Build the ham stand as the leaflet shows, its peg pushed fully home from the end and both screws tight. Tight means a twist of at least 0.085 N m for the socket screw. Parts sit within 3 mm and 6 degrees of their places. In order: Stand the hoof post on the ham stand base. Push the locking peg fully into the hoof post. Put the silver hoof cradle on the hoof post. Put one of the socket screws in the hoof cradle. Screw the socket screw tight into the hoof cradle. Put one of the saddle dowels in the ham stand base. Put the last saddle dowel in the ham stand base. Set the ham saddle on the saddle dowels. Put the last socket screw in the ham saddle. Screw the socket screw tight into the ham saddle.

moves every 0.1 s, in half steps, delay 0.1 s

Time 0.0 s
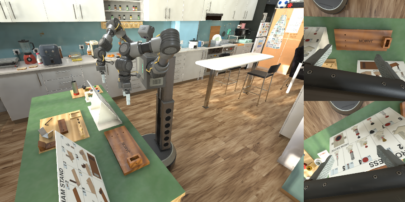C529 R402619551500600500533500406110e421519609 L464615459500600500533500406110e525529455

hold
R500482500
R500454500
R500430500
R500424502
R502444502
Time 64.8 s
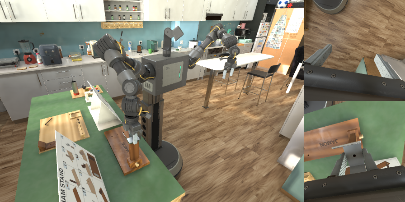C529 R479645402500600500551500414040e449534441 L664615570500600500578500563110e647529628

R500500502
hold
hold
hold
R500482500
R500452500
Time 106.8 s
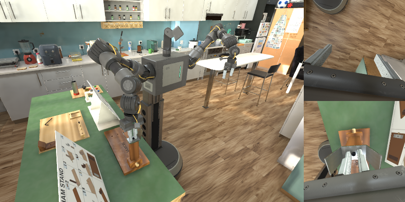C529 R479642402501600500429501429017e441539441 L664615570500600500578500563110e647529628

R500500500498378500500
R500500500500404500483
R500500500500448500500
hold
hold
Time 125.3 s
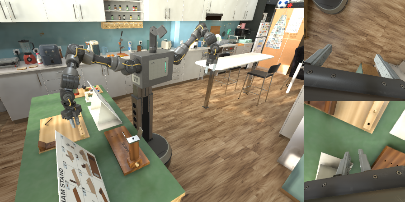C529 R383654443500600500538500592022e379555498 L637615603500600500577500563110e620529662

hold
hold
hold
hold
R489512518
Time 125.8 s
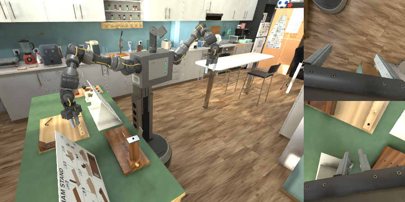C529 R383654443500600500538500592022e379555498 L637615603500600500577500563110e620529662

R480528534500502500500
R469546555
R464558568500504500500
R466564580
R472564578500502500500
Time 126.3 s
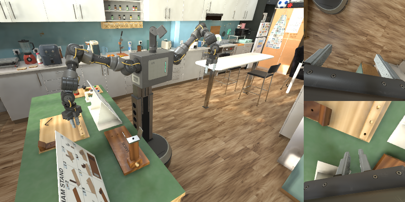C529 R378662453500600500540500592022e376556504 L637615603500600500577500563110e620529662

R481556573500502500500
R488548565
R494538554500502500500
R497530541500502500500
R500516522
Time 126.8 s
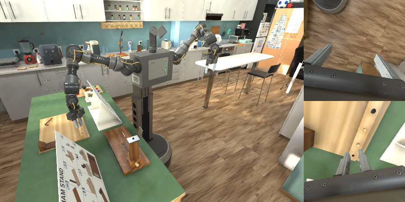C529 R373676470500600500542500591022e372558510 L637615603500600500577500563110e620529662

R499506508
hold
hold
hold
R500514500
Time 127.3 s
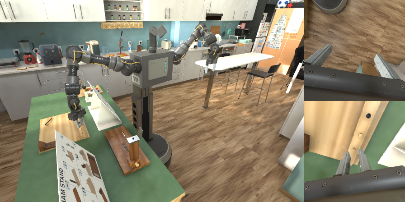C529 R373678473500600500542500591022e372558511 L637615603500600500577500563110e620529662

R500528500
R500534500
R500528498
R500518500
R500506500
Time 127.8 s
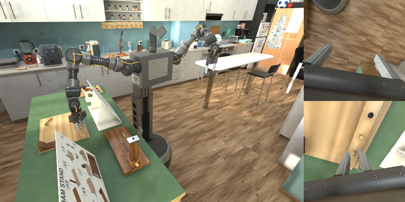C529 R373684473500600500542500591022e372562508 L637615603500600500577500563110e620529662

hold
R502498500500500500478
hold
R500500500
hold
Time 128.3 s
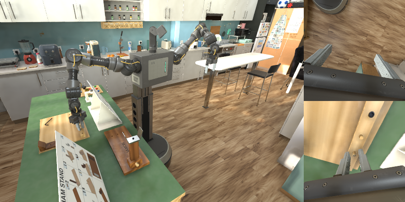C529 R373685473500600500542500591022e372563508 L637615603500600500577500563110e620529662

hold
hold
hold
hold
R500474500
R504450497
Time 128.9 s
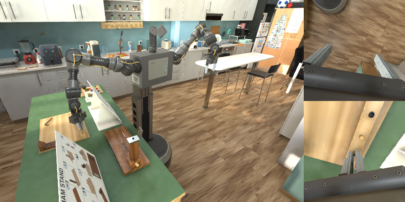C529 R373684473500600500542500591007e372563508 L637615603500600500577500563110e620529662

R526442487
R556452473
R588464457500500500500
R608472445
R618484445
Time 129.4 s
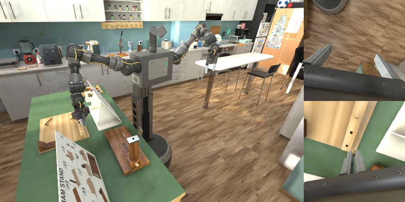C529 R386672467500600500542500591007e373557508 L637615604500600500577500563110e620529662

R623492451e513546441
R626504464
R627516474
R623534491
R611546504
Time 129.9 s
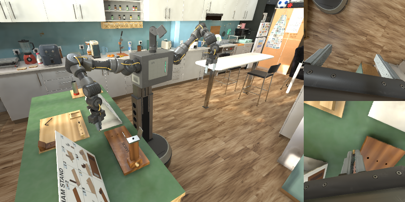C529 R417673457500600500542500591007e378569493 L637615603500600500577500563110e620529662

R586544513
R557534514
R528518511
hold
hold
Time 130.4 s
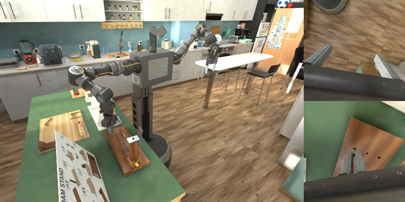C529 R433681459500600500542500591007e383585482 L637615603500600500577500563110e620529662

R500500500
hold
R500502500
R500504500
R500508500
R500510500
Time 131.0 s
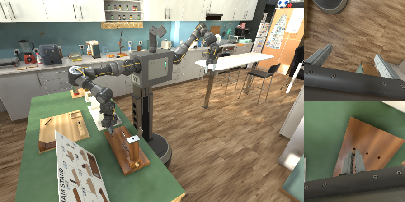C529 R433682459500600500542500591007e383585482 L637615603500600500577500563110e620529662

R500512500
R500512500
R498512502
R498512502
R500512500
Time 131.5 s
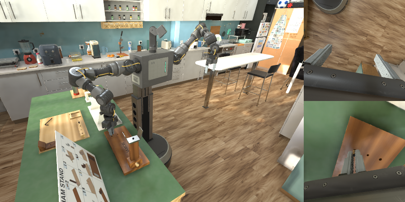C529 R433684459500600500542500591007e384587481 L637615603500600500577500563110e620529662

R500514500
R500512500
R500512500
hold
R500500500
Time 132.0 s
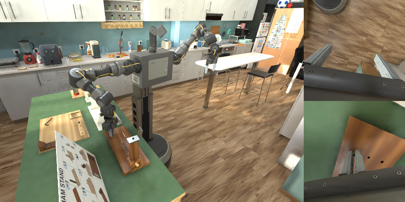C529 R433687459500600500542500591007e384588480 L637615603500600500577500563110e620529662

hold
R500500500
hold
hold
hold
R500500500500500500513
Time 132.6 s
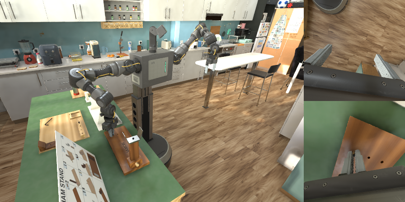C529 R433687459500600500542500591007e384588480 L637615603500600500577500563110e620529662

hold
hold
hold
R500498500
R500482502
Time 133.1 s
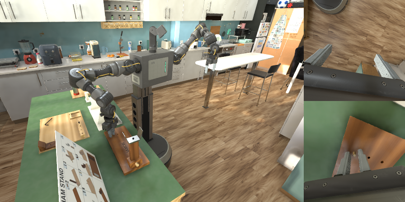C529 R433687459500600500542500591020e384588480 L637615603500600500577500563110e620529662

R496462501
R470454491
R438458483500500500503
R414470484
R406478489
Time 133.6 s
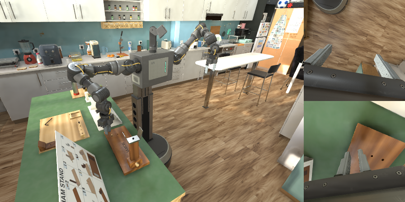C529 R425679457500600500542500591022e382580484 L637615603500600500577500563110e620529662

R397484503
R383486516
R376488533
R374490546e481444564
R381494559e481456564
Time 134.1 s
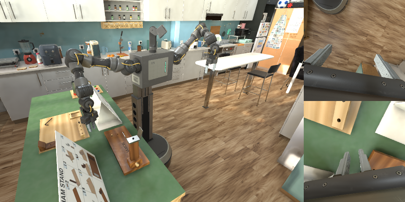C529 R397675461500600500542500591023e377562497 L637615603500600500577500563110e620529662

R386498566
R397504570
R413510569
R436516561
R458518548500500502500
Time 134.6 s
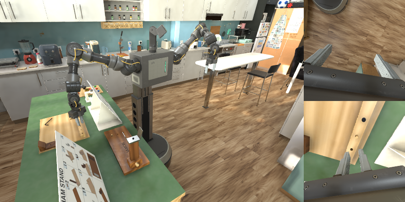C529 R371676477500600500542500591023e373554511 L637615603500600500577500563110e620529662

R477512529
R492506512
hold
hold
hold
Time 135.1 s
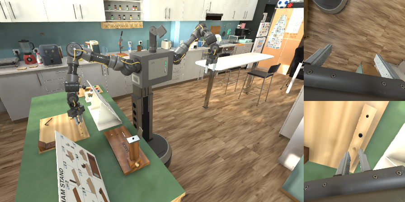C529 R367678482500600500542500591023e372554514 L637615603500600500577500563110e620529662

R500512500
R500526500
R500534498
R498530498
R500518498
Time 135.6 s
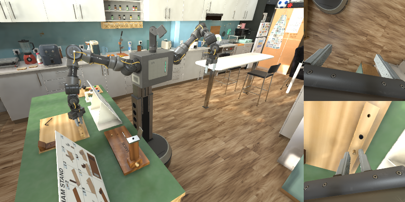C529 R367683482500600500542500591023e372557512 L637615603500600500577500563110e620529662

hold
hold
R500498502500500500477
hold
hold
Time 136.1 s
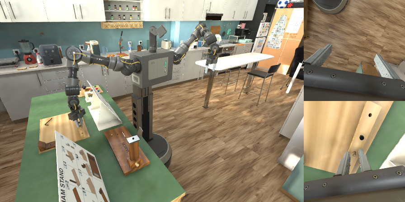C529 R367685482500600500542500591023e371559511 L637615603500600500577500563110e620529662

hold
hold
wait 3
R500476500
R504450499
R518422501500494500500
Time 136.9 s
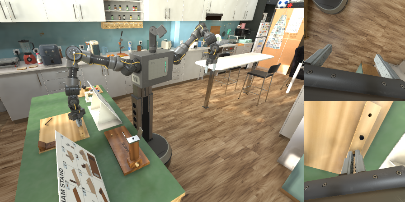C529 R367683482500600500542500591007e372558512 L637615603500600500577500563110e620529662

R539406501500488500500
R560396493500482500500
R574396484500476498500
R587400474502472498500
R596408468502470498500
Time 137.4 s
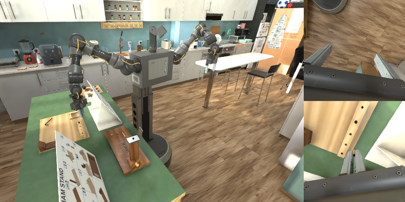C529 R378660481499600499531501595007e378540519 L637615603500600500577500563110e620529662

R606424460502468500500
R612440457500466500500
R608462459500468498500
R601482465500470498500
R602510469500472498500
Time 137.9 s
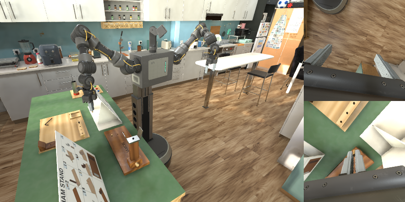C529 R404642472499600500504500600007e389528514 L637615603500600500577500563110e620529662

R611532471500470498500
R614558481500470498500
R608576490500474500500
R598592500500478500500
R587600508500482498500
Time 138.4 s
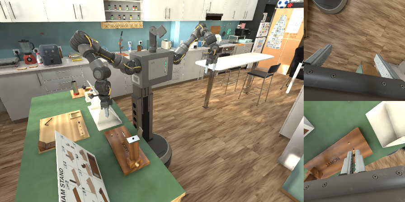C529 R430652466499600500480500598007e395538491 L637615603500600500577500563110e620529662

R570598515500486498500
R556588516500488498500
R545576514500492498500
R537564513498494498500
R528548511498496500500
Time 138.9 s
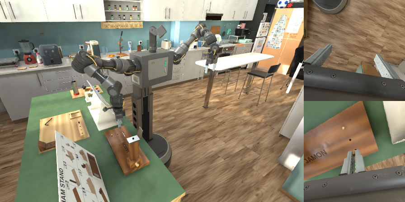C529 R447675469500600500468500595007e404561469 L637615603500600500577500563110e620529662

R515524505500496500500
hold
hold
hold
R498500500
